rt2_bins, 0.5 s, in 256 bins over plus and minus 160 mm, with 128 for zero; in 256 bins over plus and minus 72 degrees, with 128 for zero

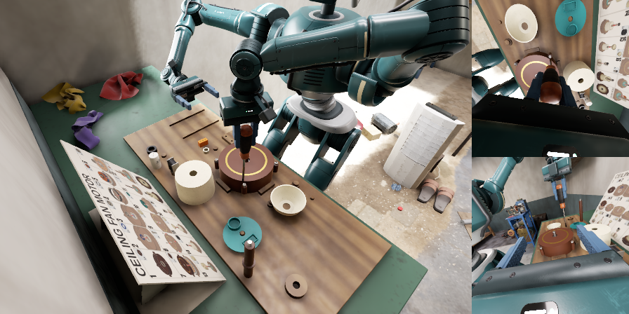R 383 -174 1009, 3 100 1, 100 -3 0, 100. L 452 108 1055, 1 -1 -100, 89 -45 1, 29. Base. Camera 784 460 1485, -46 -54 -71, -75 66 -1

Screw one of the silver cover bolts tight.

0 128 128 128 128 128 128 24 127 130 120 127 129 128 255 128 128 128
